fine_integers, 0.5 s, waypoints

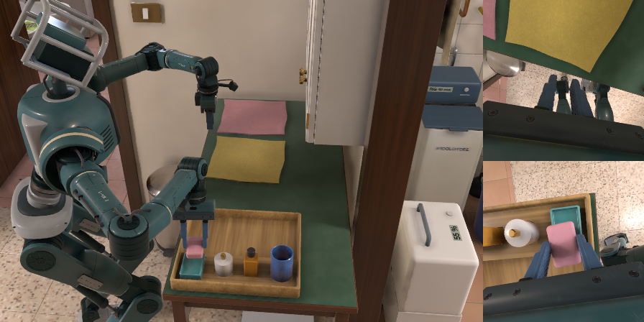R 320 -362 94, -11 -38 -92, -97 25 1, 43. L 468 118 164, 0 0 -100, -27 -96 0, 23. Base. Camera 201 -1397 1116, 19 79 -59, 97 -25 -2
32049,-36205,9362,17145,-22019,3382,4302,46800,11825,16373,-31115,4235,-8,2270,0,0,0

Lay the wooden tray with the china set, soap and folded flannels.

30531,-38177,7969,15846,-22576,3415,3304,46797,11832,16376,-31106,4235,-14,2223,-3,-6,0
